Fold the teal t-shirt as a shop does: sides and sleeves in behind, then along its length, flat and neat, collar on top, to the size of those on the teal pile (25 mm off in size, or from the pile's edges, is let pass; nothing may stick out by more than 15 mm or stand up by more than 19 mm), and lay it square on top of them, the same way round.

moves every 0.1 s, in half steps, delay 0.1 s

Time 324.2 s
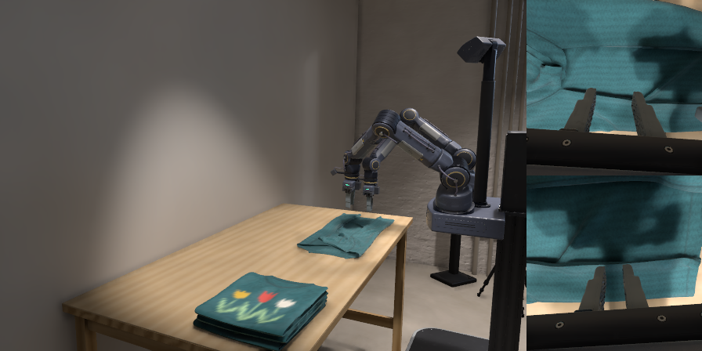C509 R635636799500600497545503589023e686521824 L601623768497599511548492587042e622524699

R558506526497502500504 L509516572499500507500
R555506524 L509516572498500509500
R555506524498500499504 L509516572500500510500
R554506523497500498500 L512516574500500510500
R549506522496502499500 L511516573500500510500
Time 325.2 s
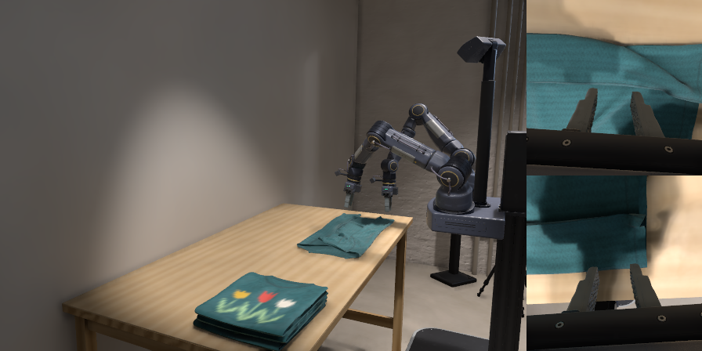C509 R661640811500600493547506588036e701516833 L606633808482598510548500588039e627538736

L510516567499500507497
R501498498 L508512563499500507497
L508512560501500508497
L508512557501500508500
L507512555501500506500
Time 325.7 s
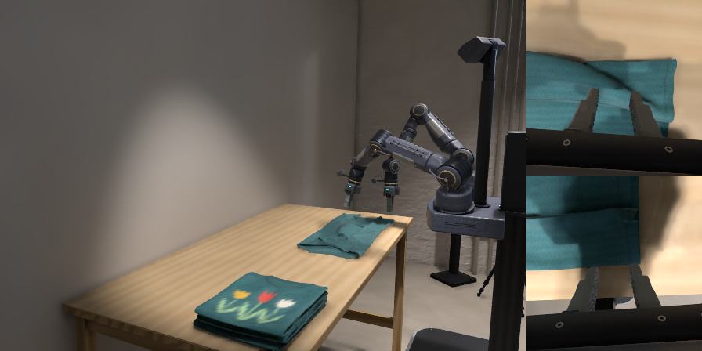C509 R662640812500600492547507588036e702516833 L608637825475596509548504588036e635548751

L507510549501500506500
L506508543501500506500
L506508538501500506500
L505508532501500506500
L503504518
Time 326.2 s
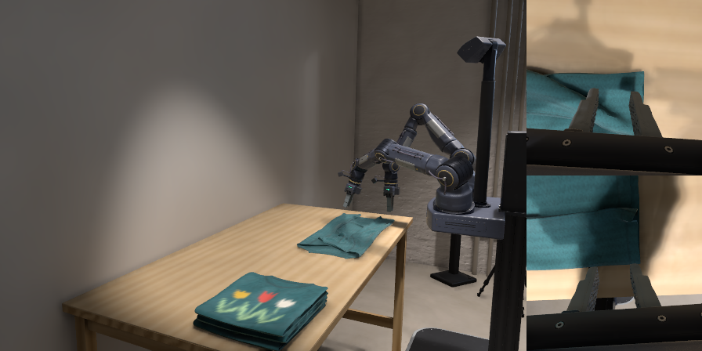C509 R662640812500600492547507588036e702516833 L609640837471595508547507588036e642557760

hold
hold
hold
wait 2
L500496497
hold
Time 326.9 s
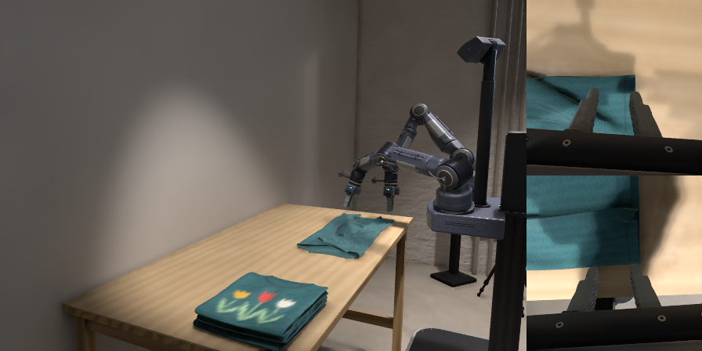C509 R662640812500600492547507588036e702516833 L610640840470595508547507588036e644560762

hold
hold
R504506501 L500506500
R509514505 L499514504
R511522509 L498520509
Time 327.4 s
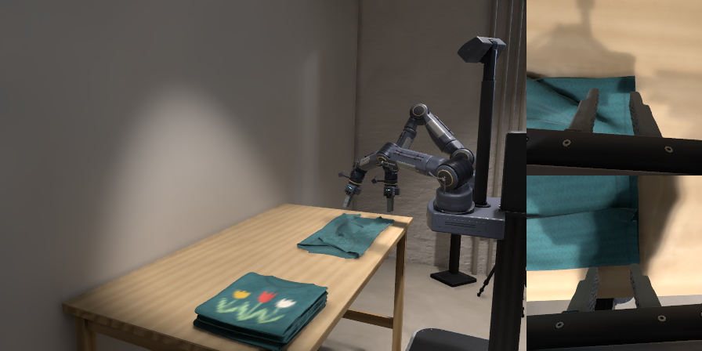C509 R663642813500600492547507588036e701517834 L609642840470595508547507588036e645562763

R511524509 L496522512
R511526509 L496522512
R512526510 L495522509
R511522509 L495520509
R508518506 L498518506
